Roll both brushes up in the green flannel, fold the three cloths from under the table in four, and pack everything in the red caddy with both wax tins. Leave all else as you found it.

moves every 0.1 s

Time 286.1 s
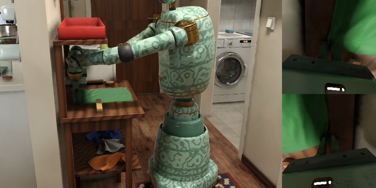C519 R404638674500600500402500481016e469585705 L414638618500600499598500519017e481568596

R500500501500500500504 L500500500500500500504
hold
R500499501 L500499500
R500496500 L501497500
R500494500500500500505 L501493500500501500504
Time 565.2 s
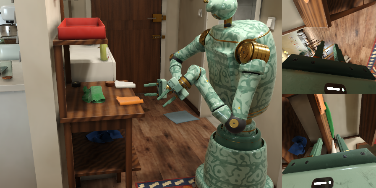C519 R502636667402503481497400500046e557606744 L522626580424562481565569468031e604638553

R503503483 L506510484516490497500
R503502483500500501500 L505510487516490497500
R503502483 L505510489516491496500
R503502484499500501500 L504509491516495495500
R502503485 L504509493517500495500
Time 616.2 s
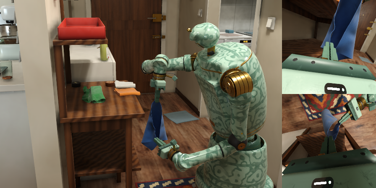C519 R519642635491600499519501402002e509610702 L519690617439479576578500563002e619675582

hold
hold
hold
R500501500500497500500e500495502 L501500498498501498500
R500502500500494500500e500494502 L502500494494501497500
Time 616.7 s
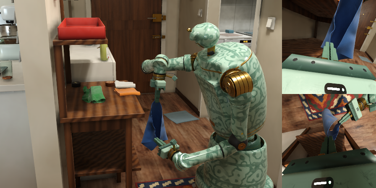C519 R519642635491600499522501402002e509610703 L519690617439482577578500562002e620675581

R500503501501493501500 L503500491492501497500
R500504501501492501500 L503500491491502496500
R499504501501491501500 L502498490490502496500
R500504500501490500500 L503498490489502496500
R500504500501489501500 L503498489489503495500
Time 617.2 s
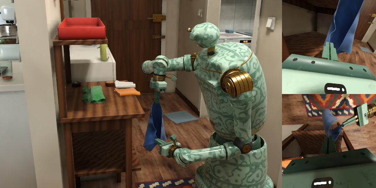C519 R518644635491600499537503407002e509611703 L520689612441501581580506559002e623676574

R499504500501489501500 L503497488488503494500
R499505501501488501500e500500503 L503496488487503494500
R500506501501488501500e500498504 L503496489487503495500
R500506501501487501500e501501503 L502495489486503495500
R499506501501487501500 L503495488485503494500
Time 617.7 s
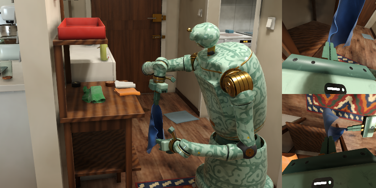C519 R518647636489599499557505418002e510613704 L521687606446526580584511553002e624675561

R499506501501486500500 L503495489485503493500
R499506501501486501500 L503494489485504493500
R499507501501486501500 L502493490485504493500
R499507501501486501500e501503503 L502493490485503493500e481497477
R499507501501486501500e501503504 L502493491484503494500e479496480
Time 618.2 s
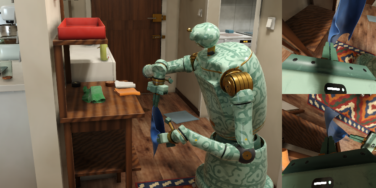C519 R517650636488599498575507435002e511617705 L523684600456554572589513545002e617673548

R499507501500485502500 L502493491483503495500
R499507501500485502500 L502492491483502495500
R499508502500486502500 L502491491484502495500
R498508502500486502500e504509504 L502489492484502495500
R498508501500486502500e503506505 L502489493484502495500
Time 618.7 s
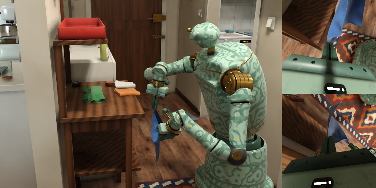C519 R516653637486599495588510454002e513623706 L523679596463574556591517537002e603669537

R498508501500487502500 L501488493484502495500
R499508501500487502500 L501488493485502495500
R499508502500487501500 L501488494485502495500
R498508502500487501500 L501488494485502495500
R498508502500488502500e505509504 L500488494486502495500
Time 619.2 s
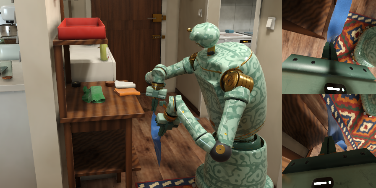C519 R515657638486599492596512477002e516630709 L524672592471590533594519529002e584660530

R498508501500489502500e503504505 L500488495487502495500
R499507501500489501500 L500488496488502496500
R498507501500490501500 L500488496488502496500
R499506501500491502500 L501489497489502496500
R499506501500491502500 L500490497490501497500
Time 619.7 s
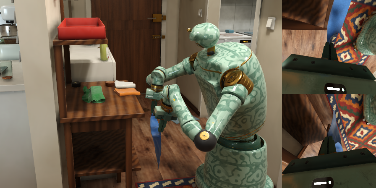C519 R514661638485598489599515497002e519634710 L523665589479597511596518521002e566646525

R499506502500492501500 L500491498491501497500
R499505501500493501500 L500492498492501497500
hold
R500501500
hold
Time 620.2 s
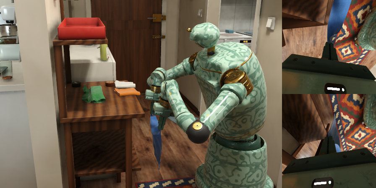C519 R513662639484598488599516505002e521637711 L523662588482598503597517519002e558636525

hold
hold
hold
hold
hold
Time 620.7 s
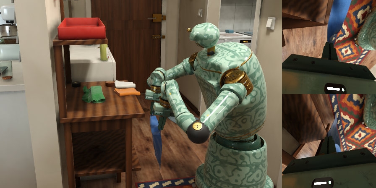C519 R513662639484598488599516505002e521637711 L523662589482598503597517519002e558636525

hold
hold
hold
hold
hold
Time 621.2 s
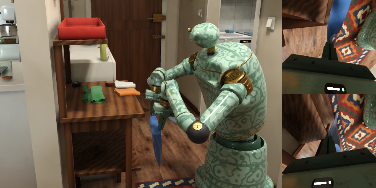C519 R513662639484598488599516505002e521637711 L523662589482598503597517519002e558636525

hold
hold
L501500500
R501496500e498487503 L501496500e497483495
R501489500e497472506 L501488500499500501500e497464491
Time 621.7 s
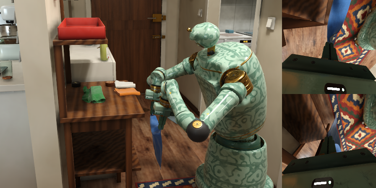C519 R513661639484598488599516505002e521636711 L523661588482598502597517519002e557634524

R502481500e499460507 L501480500e500450490
R502476501e501456507 L501475501e503447492
R501471500500499500500e502454506 L501471500e503446494
R500474500e504460504 L501474500e505454497
R500478500e506467503 L501478500e507463499
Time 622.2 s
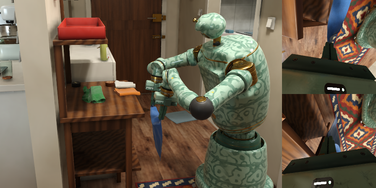C519 R514647639484598488598517505002e521614714 L524648589481598502597518519002e558608521

R501481500e507470503 L500480500e508467500
R501479500e507469503 L500479500e508466500
R501478500e507468502 L500478500e508465501
R500479500e507469502 L501479500e508466501
R500480500e507470502 L500479500e507467501
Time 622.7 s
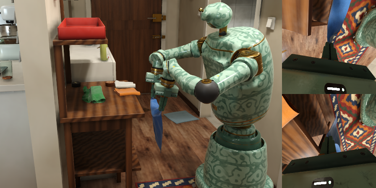C519 R514636639484598488599516505002e525598715 L524636589482598502597518519002e562591521

R501481500e507470502 L500480501e507468501
R501483500e507472501 L500483501e507469502
R500488501e508476501 L501488500e507474502
Re505485501 L501496500501500499500e505483501
R500500500 L500501500e501492500
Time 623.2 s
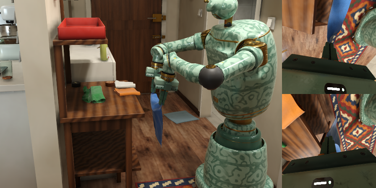C519 R514630639484598488599516505002e529586716 L524630589482598502597517519002e566578523

R500502500500500499500
hold
hold
hold
hold
hold
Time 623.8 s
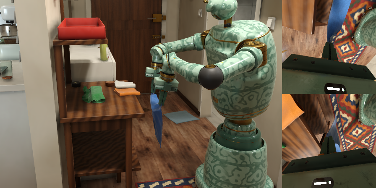C519 R513630639485598488599516505002e529586716 L523630589482598503597517519002e565577522

R497500501500501500500 L497500499
R493500502499502500500 L493499498
R489500502498503500500 L490499498
R489500502498503500500 L489499498499501501500
R488499502498503500500 L488499497
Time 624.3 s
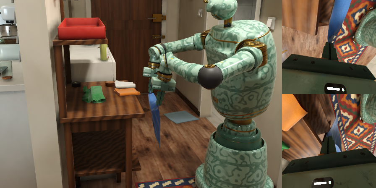C519 R509630640485598487599515501002e529586717 L519630588482598502597517519002e565577523

R487499503498503500500 L487499497
R485500502498504499500 L486499497
R485500502498504499500 L486499497
R484500500498504499500 L485499496
R484499499498504500500 L484499496499500501500
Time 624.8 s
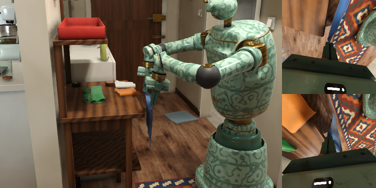C519 R502629640486598484599514494002e529587717 L512629586482598502597517518002e563577525

R483499498498505500500 L483499496
R483499498499506499500 L482499496
R482499498499507499500 L482499496
R481499498499508499500 L482499496
R481498497499508499500 L482498496
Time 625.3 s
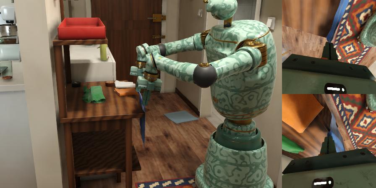C519 R492628639486598483598511482002e528586714 L502628584482598502597518518002e560577529

R481498496499507499500 L481498496
R480498497499507500500 L480498496
R480499497499508499500 L480499496
R480499496499508499500 L481499496
R480499496499508499500 L481499495
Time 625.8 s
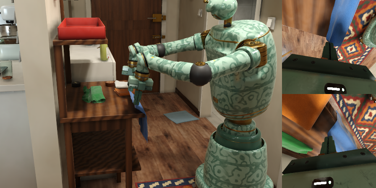C519 R482627638486598483595508469002e526585708 L492627582482598502597518518002e557577534

R480498496499508500500 L480498496500500501500
R480498496498508501500 L480498496500500502500
R480499496498507503500 L481499496499500504500
R481499496497507504500 L481499497499500505500
R481499496497507504500 L481499497499500505500
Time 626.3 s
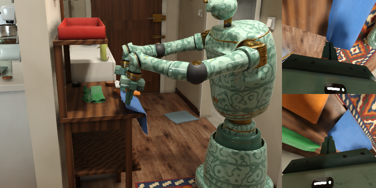C519 R471626636481597482589509456002e525584702 L482626580478598501596522518002e554577539

R481499496498507503500 L481498497499500505500
R482499496498506503500 L482499496499500505500
R482499496497506504500 L482499496499500505500
R483499497497506504500 L483500497499500505500
R484500496498506504500 L484500497499500506500
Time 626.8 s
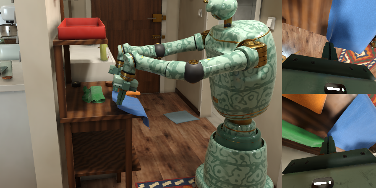C519 R461626634474595480583512446002e524584697 L472626578470596499594529518002e552577544

R484500496498505505500 L485500497499500507500
R484500497498503507500 L485500497498500507500
R486500498498502507500 L486500498498500507500
R487500498498502506500 L487500497499500506500
R488500497498503505500 L488500497499500506500
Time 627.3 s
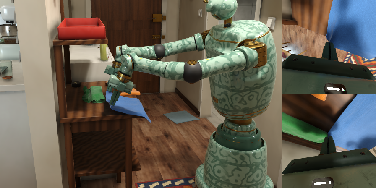C519 R453626632464591479579518441002e524584694 L464626577460592497590540517002e551578546

R488501497498502505500 L488501498499500506500
R490501498498502505500 L490501499499500505500
R491500498498502504500 L491500499499500504500
R495500498499501503500 L495500498499500503500
hold
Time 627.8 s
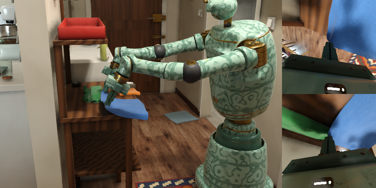C519 R448625631457587478575521438002e524584692 L459626576453588496587547516002e551579548

hold
hold
hold
hold
hold
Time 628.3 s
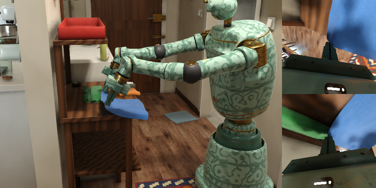C519 R448626631456587478575522438002e524585692 L459626575453588496587547516002e551579548

R504496501 L502497500
R507492501500499501500 L504494500500500501500
R509489501500498502500 L506492501501500502500
R510489502500498503500 L507492501
R510491502501497504500 L508492500500499502500
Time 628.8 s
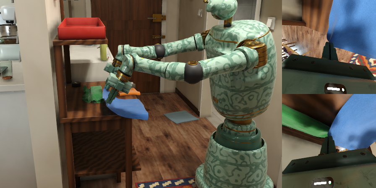C519 R451621631455586477576524439002e524584697 L461623576451587496586549517002e552578544

R511493502502496505500 L509492500500499502500
R513493501502495505500 L510493501500500503500
R514493501502495506500 L511494501499500504500
R515494501503494507500 L513494501499500505500
R516495501503493507500 L515494501499500505500
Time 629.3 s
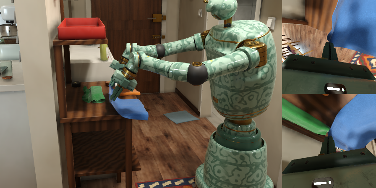C519 R458618632448582476578534447002e525585704 L466619576446584495582554517002e555578537

R515496502503493507500 L516494501499500504500
R515498502503494507500 L516495501499500505500
R514500501504494508500 L516497501499500505500
R514501501504494508500 L517499501499500506500
R514502501504494509500 L517501501499500507500
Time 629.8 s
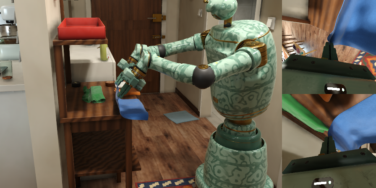C519 R465616632440576474578548459002e527587711 L474616576438578494577562516002e560579530

R513503501504494509500 L517503501498500507500e511502487
R513505500505493509500 L517505501498500507500
R512505500505493509500 L517505501498500508500
R513506501504494509500 L517507501498500508500
R512506501504494509500 L517507501499500508500
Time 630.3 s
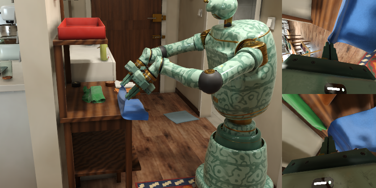C519 R471618633432568473573563473002e530590716 L483618577428569492568572514002e566583524

R512506501505494509500 L516508501499500508500
R512507500505495509500 L515509500498500508500
R512508500505495509500 L514510500498500508500
R512510501505495509500 L513511500498500507500
R512511501505496509500 L513512501498500507500
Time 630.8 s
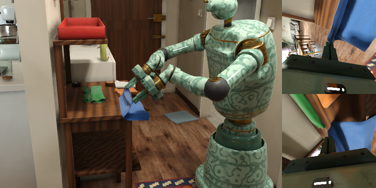C519 R478622633424559471564576486002e533594719 L491623577419558490557581511002e572589520

R511511501504496509500 L512512501499499507500
R511511501504496509500 L512512501499499507500
R510511501504496508500 L512512501499500507500
R510511501504497508500 L511511501498500506500
R510511501504497508500 L511510501499500505500
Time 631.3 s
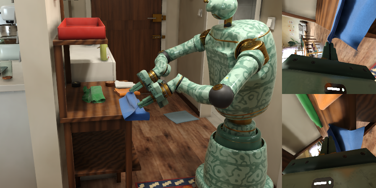C519 R483627633418549470552585496002e536599721 L497628578413548489547588510002e576596519

R510510502504497508500 L510510501499500505500
R510509502504498507500 L509509501499500505500e504506499
R509510502503498506500 L509509501499499505500
R508510502503498506500 L508508501499499504500
R508508502503498506500 L508507501499500503500
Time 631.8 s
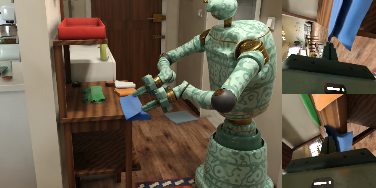C519 R488632634414541469541591504002e538603722 L501633578409540487539592509002e579600519

R508507501502499505500 L507506501499500503500
R505505500501499503500 L504504500
hold
hold
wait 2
R500501500501501500500
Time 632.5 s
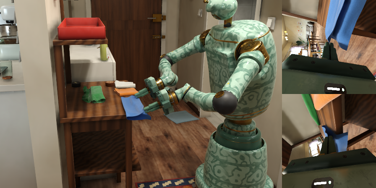C519 R490634634413537468537593507002e539604722 L503634579408538487537593508002e580602519

R499501499
R499501498501501500500
R498502497501502501500
R499503497
R500504497501502500500
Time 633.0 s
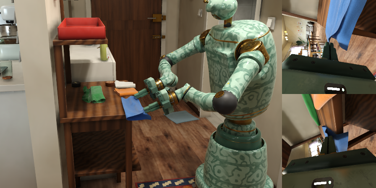C519 R489635633412537471537593507002e539606720 L503634578408538487537593508002e580602519

R500504499
R500504499
R500504500
R501505500
R501505500
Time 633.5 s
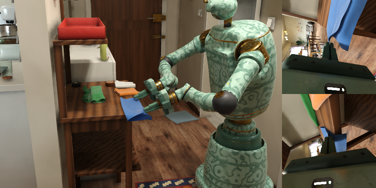C519 R489636632412538472537593507002e539606719 L503634578408538487537593508002e580602519

R501504500
R501501500
hold
R500501500
hold
hold
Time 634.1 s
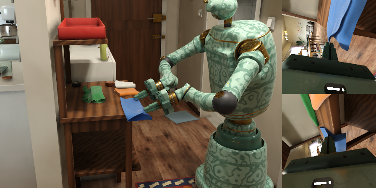C519 R489636632412538472537593507002e539607718 L503634578408538487537593508002e580602519

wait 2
R500501501 L500501501
R500501502 L500501502
R499501504 L499501503
R499501505 L499500504
R499501506 L499500505
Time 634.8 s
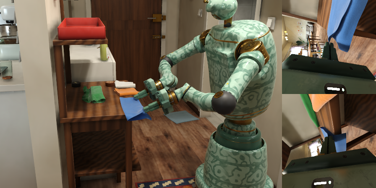C519 R488636634412538472537593507002e539606720 L502634580408538487537593508002e580602520

R499501506 L499501506
R498501506500500501500 L499501506
R498501505 L499500505
R499502505 L498500505
R499502506 L498501505
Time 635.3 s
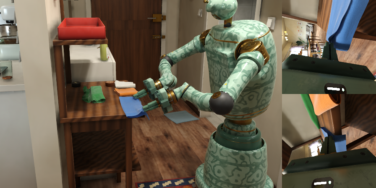C519 R487636636411537472536593507002e540605722 L502634582408538487537593508002e578604523

R499502505 L499501504
R499502504 L500501504
R500502503
hold
hold
L500500500
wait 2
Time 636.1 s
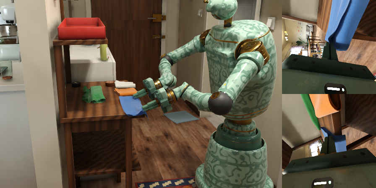C519 R487636638411537472536593507002e540604724 L501634584408538487537593508002e577604524

hold
R498496500499500497500 L497498500500501499500
R496490500498500494500 L495494499500501497500
R494485500497500493500 L493491498500500496500
R494484499497501493500 L493490499501500495500
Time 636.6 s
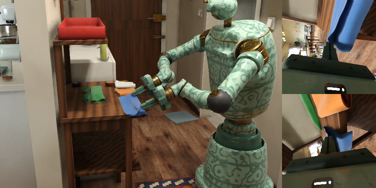C519 R485632638414543471543590504002e539601725 L499631583410542488541591508002e576602523

R492483499496501492500 L492489499501500495500
R491484499496501490500 L491488498501500494500
R491484499495502490500 L489487498501500494500e490483499
R491485499495504491500 L489487498501500493500
R490486498494505491500 L488486497501500493500
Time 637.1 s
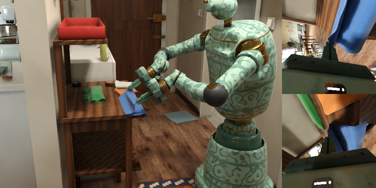C519 R480623638421554471557582494002e535594725 L493624583415552489551585509002e572595523

R489486498494505490500 L488485497501500492500
R488487498494506489500 L487484497502500492500
R488489498494506489500 L486485498502500492500
R487491498494506490500 L484488497502500492500
R486492498494507490500 L483490497501500491500
